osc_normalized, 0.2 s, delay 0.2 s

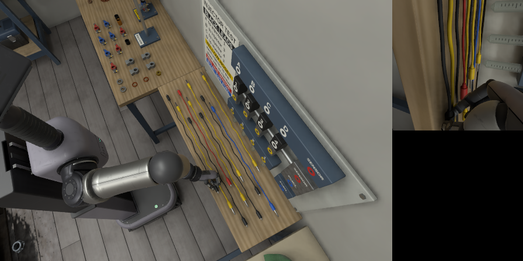R 442 -291 811, 1 -67 -74, 100 0 1, 1, tips 12 30 105, 13 51 106, 5 37 59, -8 34 53. Base. Camera 375 -426 1819, 10 38 -92, 89 -45 -8

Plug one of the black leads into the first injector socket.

[0.064, 0.077, 0.178, 0.013, 0.001, 0.138, 1.00, -0.004, -0.027, 0.012, -0.003, 0.027, 0.012, 0.000, 0.000, -0.009, 0.000, 0.000, -0.007, 0.000, 0.000, 0.000]
